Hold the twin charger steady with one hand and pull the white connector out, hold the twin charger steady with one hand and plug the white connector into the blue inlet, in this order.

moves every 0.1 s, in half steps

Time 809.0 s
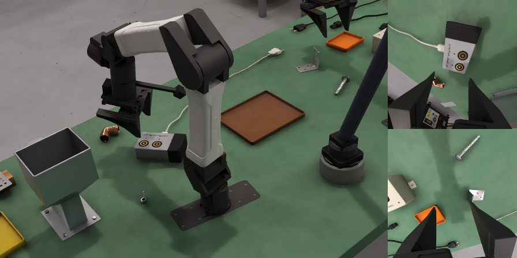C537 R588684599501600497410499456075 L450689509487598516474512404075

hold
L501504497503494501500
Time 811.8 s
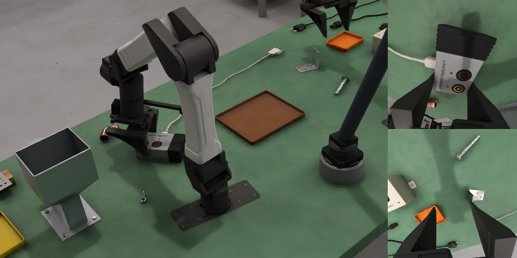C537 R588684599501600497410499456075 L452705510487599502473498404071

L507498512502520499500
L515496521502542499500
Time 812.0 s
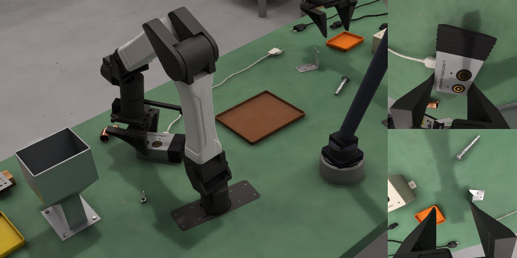C537 R588684599501600497410499456075 L453705511487599503466498406071

L524496528502560499500
L529494529503564498500
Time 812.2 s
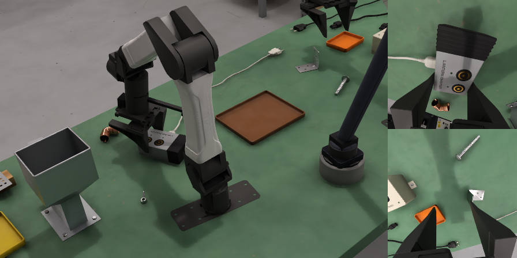C537 R588684599501600497410499456075 L455705513489599506448499415071

L531494528503566498500
L533494529503566498500
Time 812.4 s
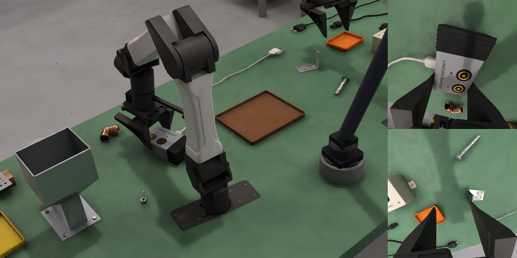C537 R588684599501600497410499456075 L458705515491599508431500428071

L535496528503566498500
L539498526502566496500
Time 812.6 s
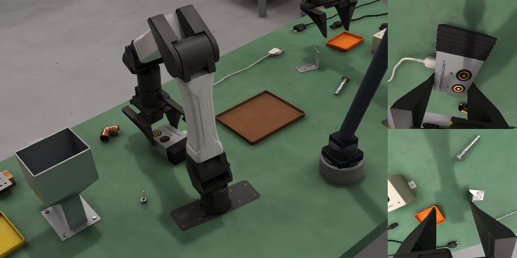C537 R588684599501600497410499456075 L461705517494599510417501444071

L532500518501560497500
L528504511501550497500
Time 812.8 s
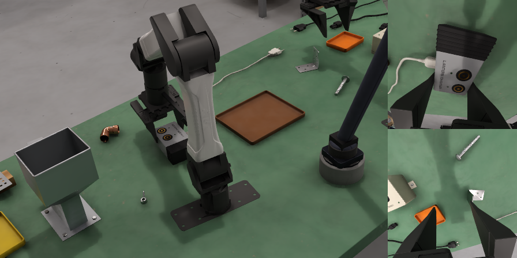C537 R588684599501600497410499456075 L464705519496599512408501460071

L517504506499532498500
L511504503499516498510
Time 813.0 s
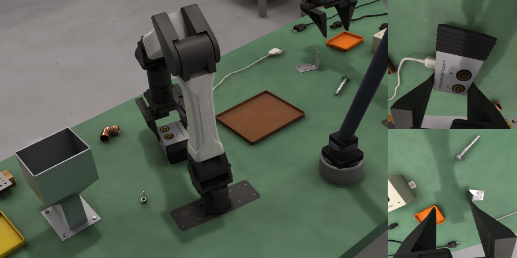C537 R588684599501600497410499456075 L465705519498599512405501468071

hold
hold
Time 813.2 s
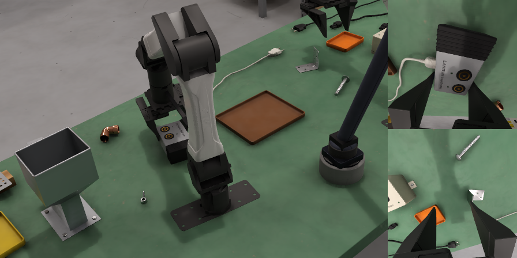C537 R588684599501600497410499456075 L466705519498599512405502469075

hold
L502502499
L501486502500502500500
L502468503
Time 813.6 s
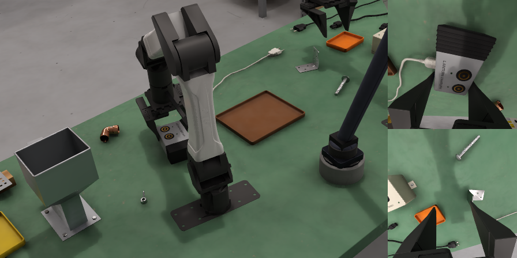C537 R588684599501600497410499456075 L465704519498599512405502469075

L500444504503502501500
L500432504
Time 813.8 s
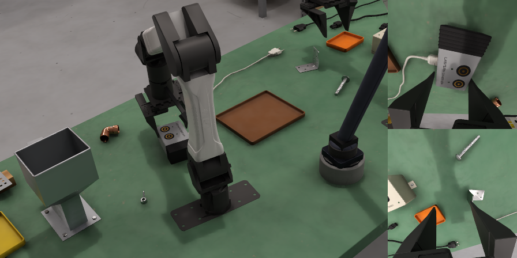C537 R588684599501600497410499456075 L466700520498599512405502470075

L501440502
L500462500
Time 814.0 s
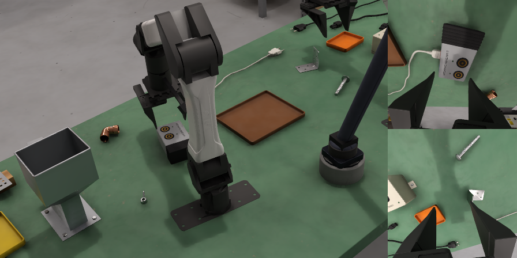C537 R588684599501600497410499456075 L465694520497599513405501470075

L502482499
hold
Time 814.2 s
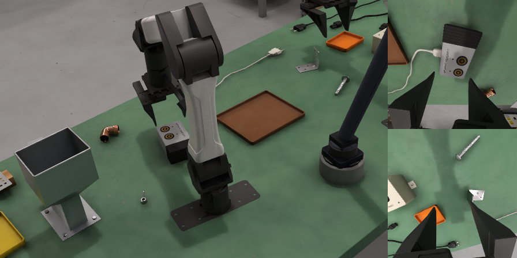C537 R588684599501600497410499456075 L466692520498599512405501470075

hold
hold
R481500483503490505494 L496496498505514488489
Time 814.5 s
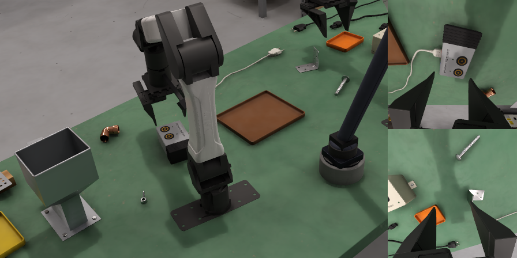C537 R588684599501600497410499456075 L466692519498599512405501470075

R457500467507480508489 L492496491509528476479
R432498445512470512500 L489496486516538467500
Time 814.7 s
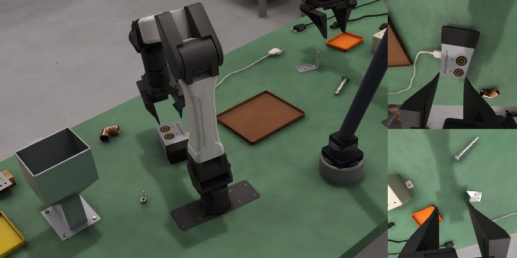C537 R585684596499600499413498451064 L465692519506599515403509478054

R412496431513466513494 L490496483522540466489
R401496419512462516500 L488494484533540469500
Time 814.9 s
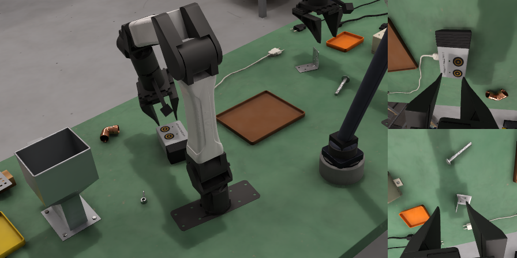C537 R579684592496600501417497444058 L464692517515597518402518488045

R392498413512460516495 L487494487539538472489
R391498411512462516500 L489494486545534478500
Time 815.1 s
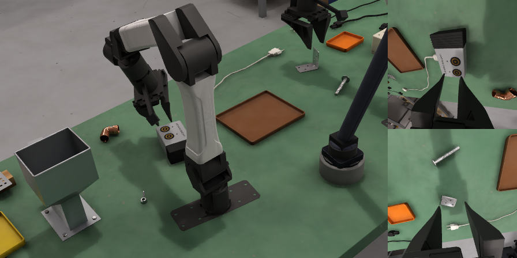C537 R566684582489599505427495432053 L463691516530591528405530507032

R386500410510462517494 L490494487549532480489
R386502410510460517500 L492498491548526488500
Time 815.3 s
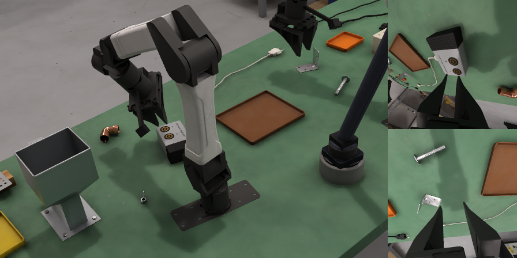C537 R555684574483598507437494423047 L462691515540584538408533522021

R385502412510460517494 L496500498544520492490
R389506410507460516500 L502502499528512497500
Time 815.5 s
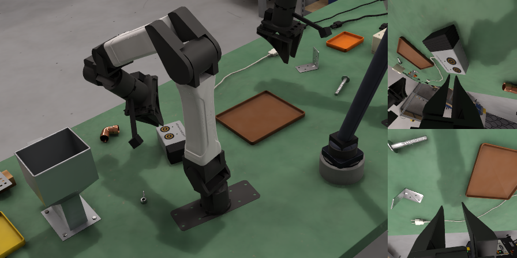C537 R544684566476597508448494415041 L461691515545576547411532533011

R388508409506458515495 L502500499515506498489
R389508410507458516500 L500500500504502500500
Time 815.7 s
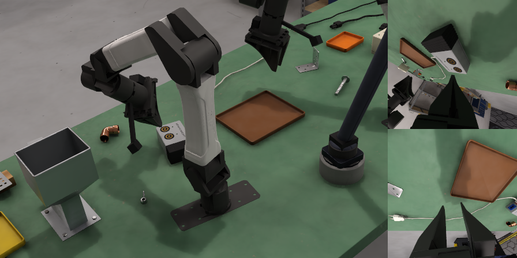C537 R534684558470595506460494409036 L461691515546573550412530537000

R388508409507460519500 L500498500
R384510406507460519500
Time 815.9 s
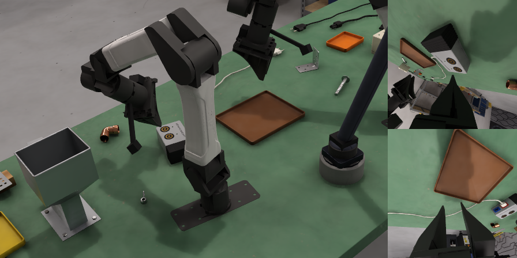C537 R526685551465594505469494405036 L461691515546573550412530537000

R384514406504458519500
R385518408504458519500
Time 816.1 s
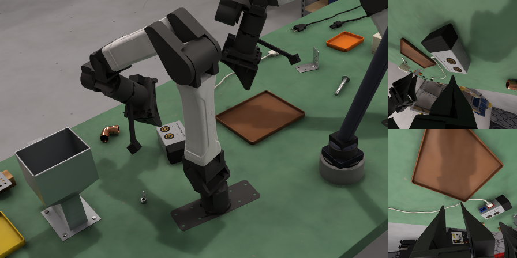C537 R515686543459591502482494402036 L461691515546573550412530537000

R391522411504460519500
R397528417504460519500
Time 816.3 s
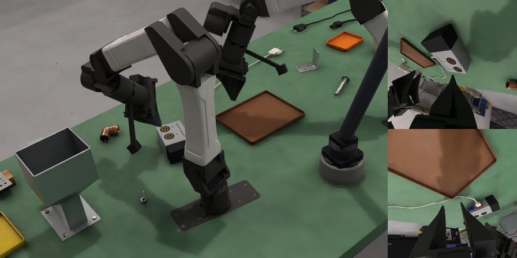C537 R502688533452588497499496400036 L461691515546573550412530537000

R406534423502458520500
R423538437501460518500
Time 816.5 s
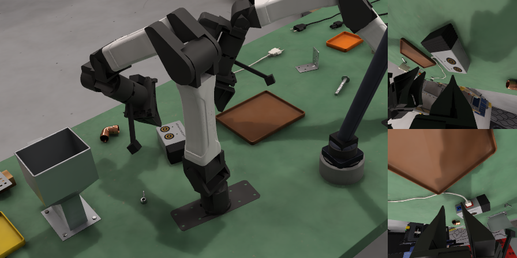C537 R492691526447584491512497401036 L461691515546573550412530537000

R437540449500462516500
R455540464501470513500
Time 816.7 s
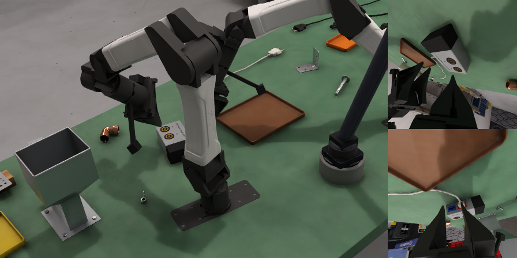C537 R486694521444581484524498403036 L461691515546573550412530537000

R473538479501478509500
R487526489
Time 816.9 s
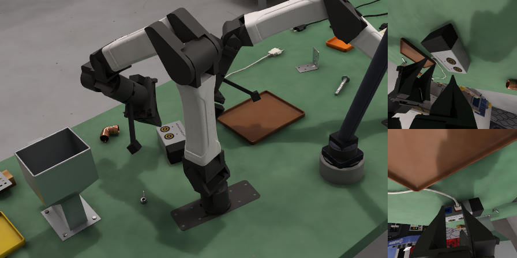C537 R483698519442579481531500405036 L461691515546573550412530537000

hold
hold
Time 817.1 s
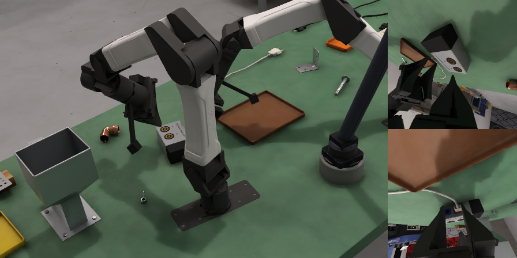C537 R483698518442579480533500406036 L461691515546573550412530537000

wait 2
R490508492499498503500 L510506508
R482508485500498504500 L516514516501500497500
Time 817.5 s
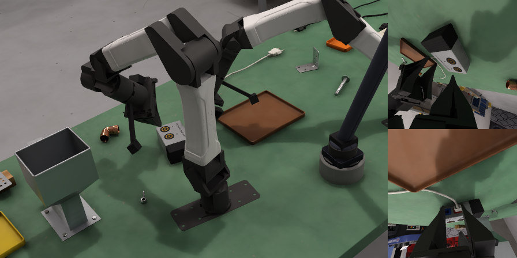C537 R483698518442579480533500406036 L461691515546573550412530537000

R475510482501498506500 L518524515500500496500
R474512480500498507500 L514530512500500496500
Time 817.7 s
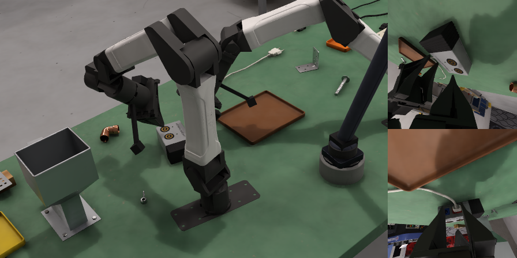C537 R480699516440578480534501406036 L463693517547573550412531537000

R473514481500498507500 L511534507498498497500
R474518483500498507500 L507532503
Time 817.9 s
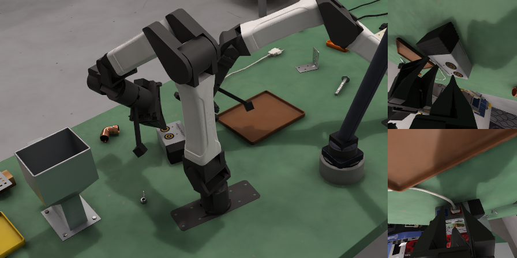C537 R478701515439576479534502406036 L464696517547572550413532537000

R478520487500498504500 L495534491493500504500
R488522491500498504497 L483538480487500510500
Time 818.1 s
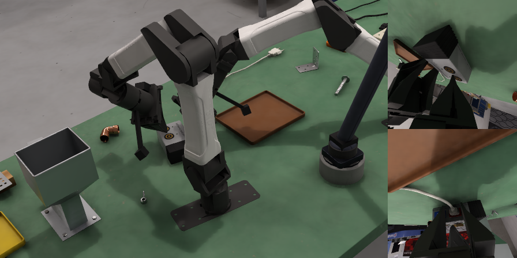C537 R476702514438575479535503406036 L464698517547573550412532536000

R492522495 L473552467478502518500
R496522498500498500492 L463568454470504525500
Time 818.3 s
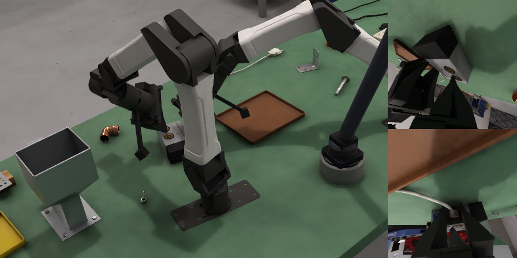C537 R475703513437574478535503407033 L463698517547573550412532536000

L457580444465506528500
R501518495502500499474 L452586438461506532500
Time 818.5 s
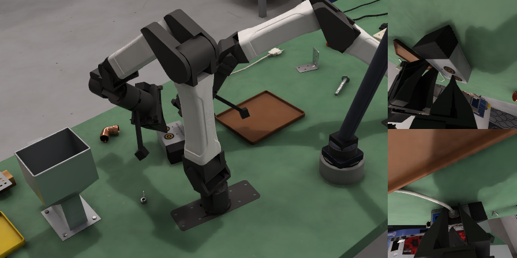C537 R475703513437574478536503407027 L463699517547573549412532536000

L451588436
hold
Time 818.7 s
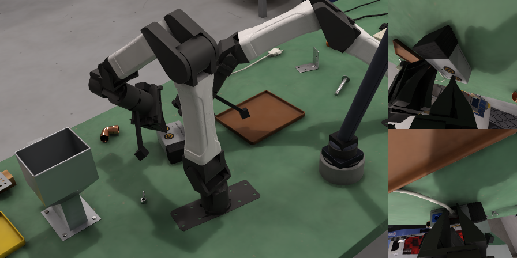C537 R475703513436574478535503407019 L463699517546574549412532536000

L452588438461506532500
hold
hold
L451588436
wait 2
R527534514502502485500 L441586440461506537500
R555550530506506471500 L428588441460506542500
R584564536507508456500 L408598431456506554500
R611578546508510444500 L389606422451506562500
R628580552511512436500 L385608420450506565500
R646584558511514428500
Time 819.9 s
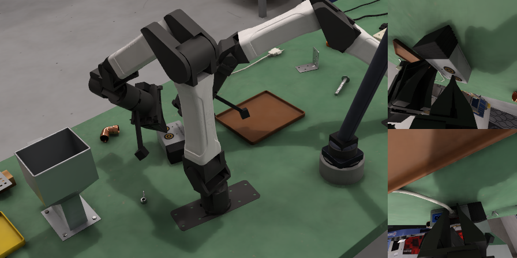C537 R476704514438576479535502406019 L463699516546574549412531535000

R658590562512514423500
R668596563515514419500
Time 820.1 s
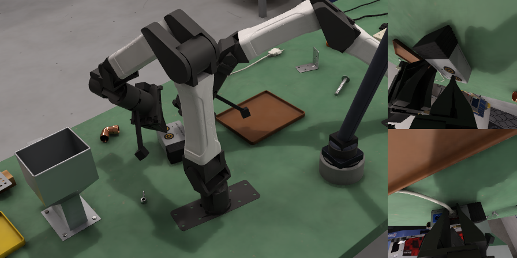C537 R477704514439577479535502406019 L463699516546574549412531535000

R676600565514516417500
R673602565514516417500
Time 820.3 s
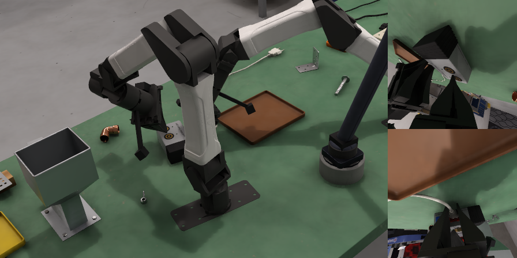C537 R483705517446582482533501406019 L463699516546574549412532535000

R648602549511512428500
R629598533 L388602425452506564500
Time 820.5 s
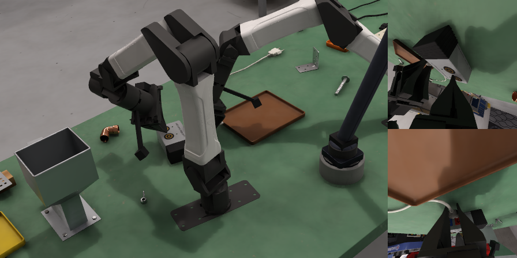C537 R487705520450585484531500405019 L463699516546574549412532535000

R587580513505502457500 L408588439460506554500
R538558494501496483500 L429576451467504543500
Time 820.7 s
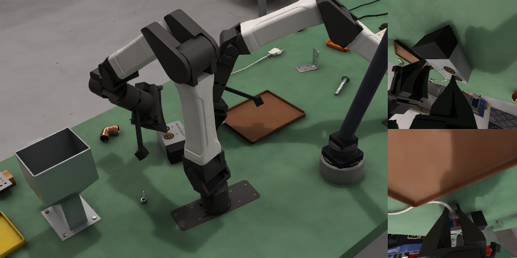C537 R488705520451586484531500405019 L463699517546574549412531536000

R496526477499492505500 L441580447464506538500
R461498470496490521500 L451586441461506532500
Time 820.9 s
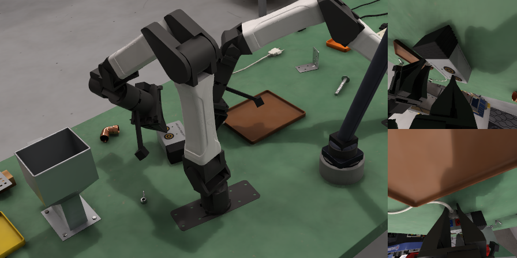C537 R486704519448584483533501405019 L463699517546574549412532536000

R460494468496490521500 L453588437
R484504477
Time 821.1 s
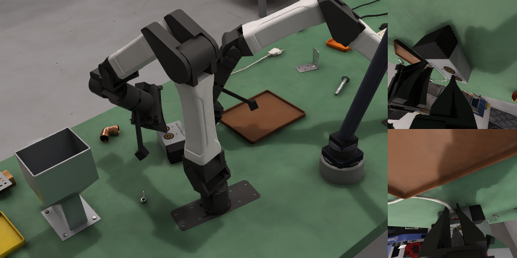C537 R481702516441578480535503406019 L463699517546573550412531536000

hold
R500504496
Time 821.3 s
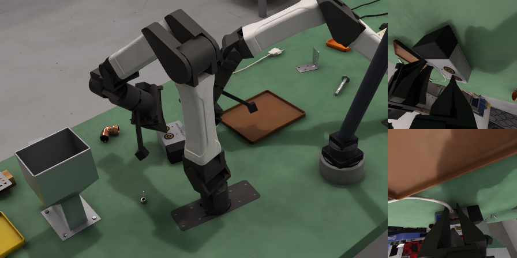C537 R481703515441578480536503407019 L463699517546574550412531536000

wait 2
R496496509498500501500 L463586438460508526500
R494492522 L472584437459508522500
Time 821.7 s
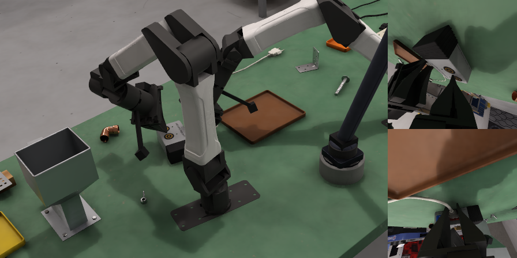C537 R481703516441578480536503407019 L463699517546574550412531536000

R490498527 L471584436
R485508530 L471584436
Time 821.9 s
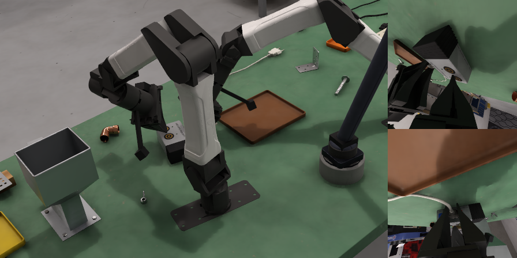C537 R480702518440578479536503407019 L464699517547573549412532536000

R484510528498500501500
R485508525
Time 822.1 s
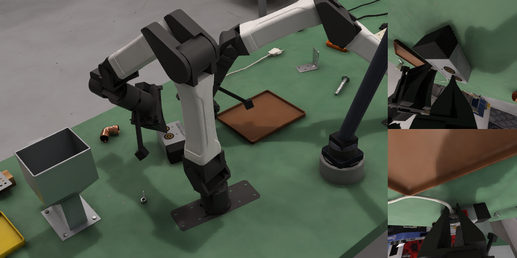C537 R479703520440577479536503407019 L464699517547573549412532536000

hold
R495502508
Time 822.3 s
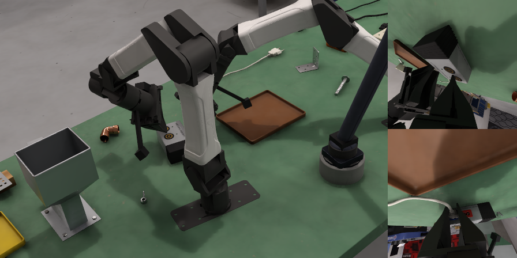C537 R478703522440577479535502407019 L464699517547573549412532536000

R499502503500498500500
hold
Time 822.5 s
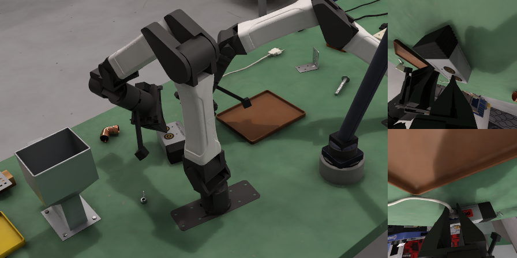C537 R478703523440577479536502407019 L464699517547573549412532536000

hold
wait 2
R495506508503500498500 L481586432457508518500
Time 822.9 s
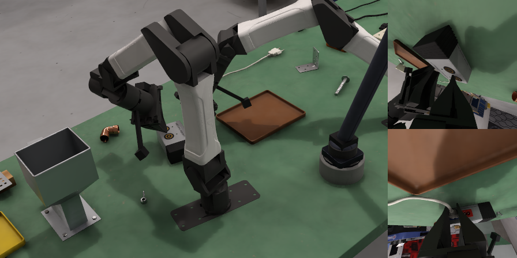C537 R478703522440577479536502407019 L464699517547573549412532536000

R490510511 L489588430456508517500
R487510510 L488588428456508517500
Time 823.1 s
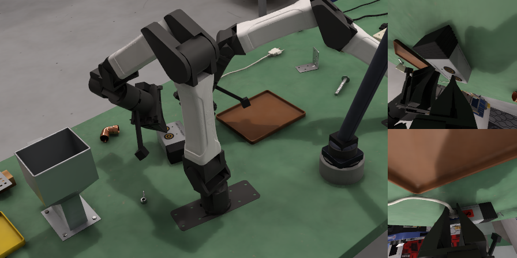C537 R477703523440577479536503407019 L464699517547573549412532536000

R487506501 L488588428
R482498508502502503500
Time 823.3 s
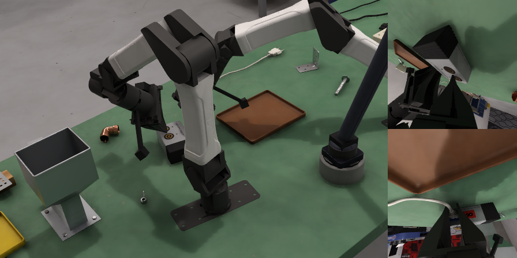C537 R476704523441578479536503407019 L464699517547573549412532536000

R476492519504504507500 L489586430458508516500
R472484516505502513500 L493586430457508514500
